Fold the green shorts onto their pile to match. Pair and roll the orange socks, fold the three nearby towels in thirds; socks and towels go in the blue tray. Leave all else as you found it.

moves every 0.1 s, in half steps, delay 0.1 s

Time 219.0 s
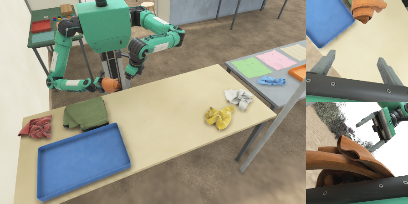C546 R445668453586469460461409486005e318710516 L469653442477597511543500591090e531625512

B502484499
B502485499
B502486500
B502487500
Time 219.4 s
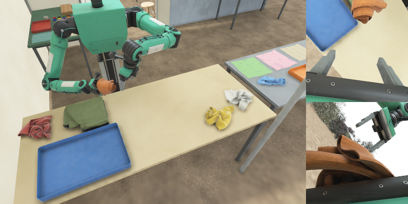C546 R439668450586469460461409486005e312710513 L463653439477597511543500590090e525625509

B502487500
B502488500
B502490500
B502491500
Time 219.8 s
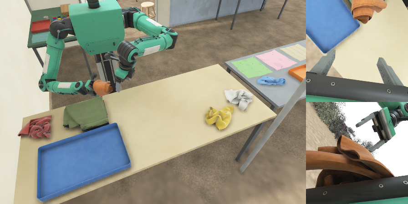C546 R434668447586469460461409486005e307710511 L458653436477597511543500590090e520625506

B501491500
B501492500
B501494500
B501495500
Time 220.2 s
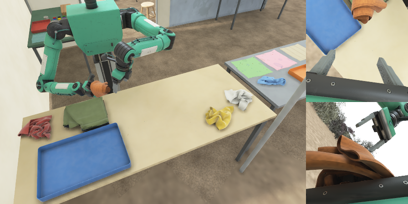C546 R431668446586469460461409486005e304710509 L455653435477597511543500590090e517625505

B500496500
B500497500
hold
hold
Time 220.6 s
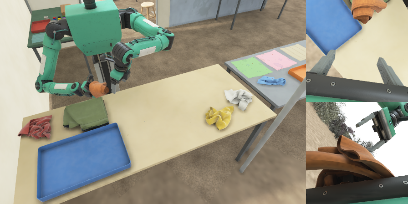C546 R430668445586469460461409486005e303710509 L454653434477597511543500590090e516625504

hold
R500498503500500500500
R500504503e503506497 L500504503e497508497
R500518503e503520497 L500518503e497520497
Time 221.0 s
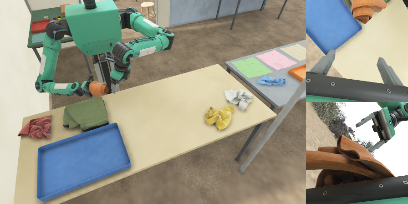C546 R430669445586469460461409486005e303710509 L455653434477597511543500590090e516626504

R500534503e503536497 L500534503e497536497
R501546501e504546501 L500546503e497546497
R501552501e506548506 L500552503e499550499
R500548503e504546504 L500548503e499548499
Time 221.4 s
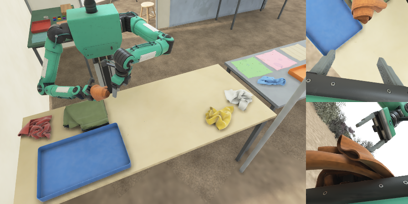C546 R431679445586469460461409486005e303719510 L454663434477597511543500590090e516635504

R500538503e503542497 L500538503e497542497
R500536503e503540494 L499536504e497542497
R500538503e503540497 L500538503e497542497
R500538503e501540496 L500538503e497542497
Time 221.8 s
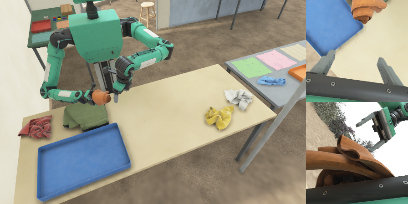C546 R430688445586469460461409486005e303728510 L454672434477597511543500590090e516644504

R500534503e500538492 L500534503e497540497
R500524503e499532484 L500524503e496532499
R500510503 L500510503
hold
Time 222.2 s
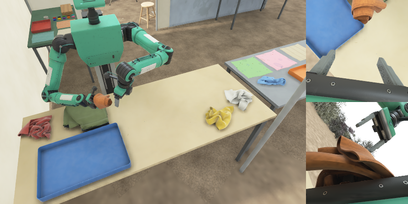C546 R430693445586469460461409486005e303735509 L454678434477597511543500590090e516650504

hold
hold
hold
hold
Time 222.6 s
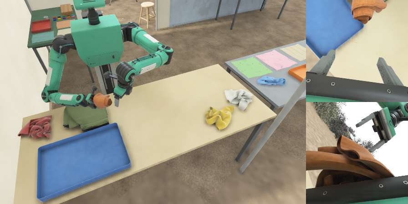C546 R430693446586469460461409486005e303735509 L454678434477597511543500590090e516650504

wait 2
R500500503500500500500 L500500503
R500504497497500503500 L500504500500498500500
R500510492494502508500 L500512497500496500494
R499522482490504515500 L502522493500494500500
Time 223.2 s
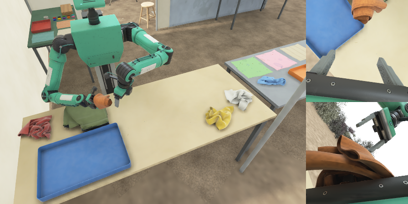C546 R430694444587471460463408488005e302734508 L454679434476597511541500591084e516651504

R498532474484504521500 L500532489500490500494
R498538469481504527500 L499540484500488500500
R498542466480504528500 L499546484500486500494
R498546463481504529500 L500546483500486500500
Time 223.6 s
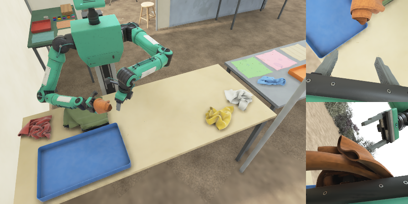C546 R430703437590481460481402502005e297726499 L454688430476597509533500594072e515655503

R498546463484502529500 L500548483500486500494
R496544465488502528500 L497548483499486499500
R498544466491500525500 L496548484497486500493
R496548465492498527500 L496552482499484501500
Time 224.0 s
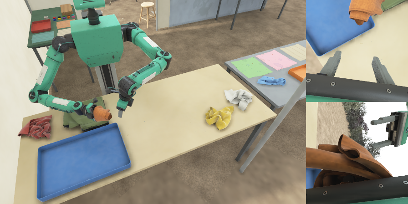C546 R429712430591494460499401511005e293716489 L454697426475597507525500597059e513661503

R496552462495498530500 L498556480500484500492e485520493
R498558458497498531500 L495562480500484500500
R497560456498498532500 L492564477500482500492
R495560457499498531500 L492566477500482500500
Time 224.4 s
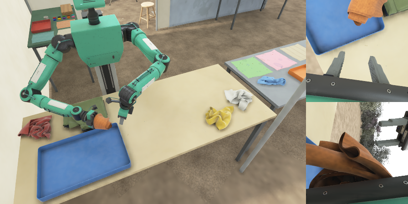C546 R428725420591515461522403514005e293701475 L452712421474596503511499599043e510666502

R495558457499496531500 L495564477499482499493
R495554460498496530500 L493562479499482499500
R495550463499496528500 L495556480497484500494
R498544469501496524500 L495548486499486501500
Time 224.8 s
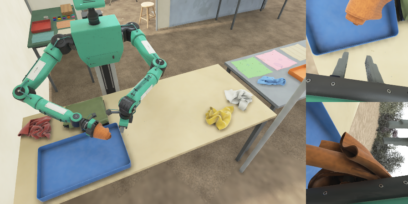C546 R427736411588531463539409516005e299686464 L451725416474597500499499600030e505673500

R496536473501498521500 L496540487500488500500
R497526483501498516500 L497528491500492500500
R499514490 L497516497
R500506497500500506500 L500506500499498499500
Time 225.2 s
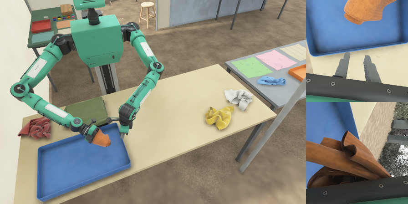C546 R426744406584543466550415516005e304679459 L450733413474597498492499600030e501676500

R501500501
hold
R501498504500500500500
hold
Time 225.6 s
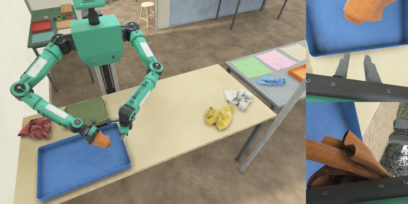C546 R426744405583544465551416515005e304677458 L450733413475597498491500600030e501676500

hold
hold
R501500504
R501504504497498503500
R500508503491496505500
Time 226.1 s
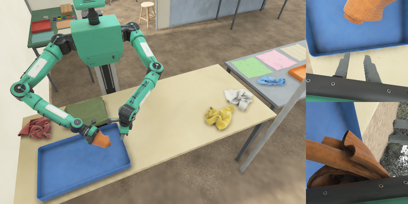C546 R426745405583544465551416516005e305678458 L450733413475597498491500600030e501676500

R501516501486492508500
R501522501480488511500
R500524503474486514500
R500526503471484514500
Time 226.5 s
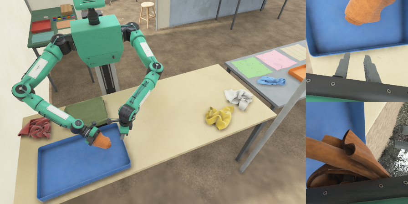C546 R426749405582545466556423532005e306680458 L450733413475597498491500600030e501676500

R500526503471484514500
R500522503471484514500
R500514503473486512500 L500500503
R503512506474486511500 L497502503499502501495e493498496
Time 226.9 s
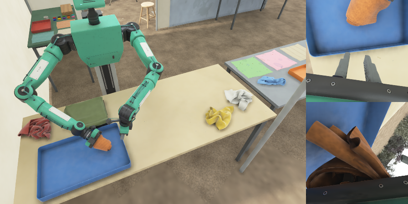C546 R426755405582547466558438553005e307683459 L450734413475597498491500600030e501676500

R503510509473484512500 L494508500500504503500e486500494
R504508513472484511500 L492514497500506503491
R505506514472484511500 L486520497500506503500
R507508516470484512500 L483522497500508503493
